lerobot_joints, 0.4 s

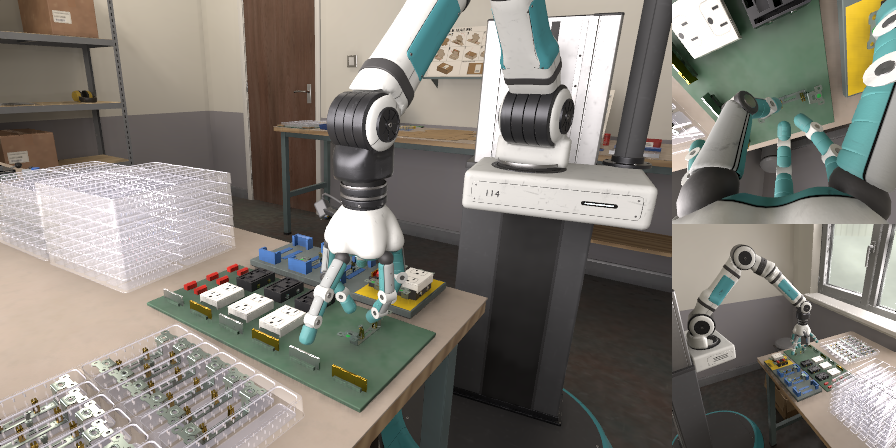R joints 17 32 104 0 46 -114, 554 -156 805, -4 1 -100, -12 99 1, 23, tips 0 -19 146, 111 -36 129, 13 18 147, -11 15 147, -111 -36 130. Torso joints 573. Base. Camera 1071 61 1103, -85 -43 -30, -45 89 0
{"j1.pos": 17.5, "j2.pos": 31.6, "j3.pos": 104.3, "j4.pos": -0.4, "j5.pos": 46.5, "j6.pos": -113.8, "grip.pos": 15, "thumb_x.pos": 0.0, "thumb_y.pos": -18.5, "thumb_z.pos": 146.3, "index_x.pos": 111.4, "index_y.pos": -36.5, "index_z.pos": 129.3, "middle_x.pos": 12.6, "middle_y.pos": 17.8, "middle_z.pos": 146.7, "ring_x.pos": -10.8, "ring_y.pos": 15.3, "ring_z.pos": 147.1, "little_x.pos": -111.0, "little_y.pos": -35.8, "little_z.pos": 129.7, "t1.pos": 573.1, "forward.pos": 0.0, "left.pos": 0.0, "turn_left.pos": 0.0}

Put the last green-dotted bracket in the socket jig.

{"j1.pos": 17.4, "j2.pos": 32.3, "j3.pos": 104.2, "j4.pos": -0.3, "j5.pos": 45.7, "j6.pos": -115.6, "grip.pos": 15, "thumb_x.pos": 0.0, "thumb_y.pos": -18.5, "thumb_z.pos": 146.3, "index_x.pos": 111.5, "index_y.pos": -36.6, "index_z.pos": 129.2, "middle_x.pos": 12.2, "middle_y.pos": 17.9, "middle_z.pos": 146.2, "ring_x.pos": -10.7, "ring_y.pos": 15.1, "ring_z.pos": 147.1, "little_x.pos": -111.9, "little_y.pos": -36.1, "little_z.pos": 128.8, "t1.pos": 573.1, "forward.pos": 0.1, "left.pos": 0.0, "turn_left.pos": 0.0}
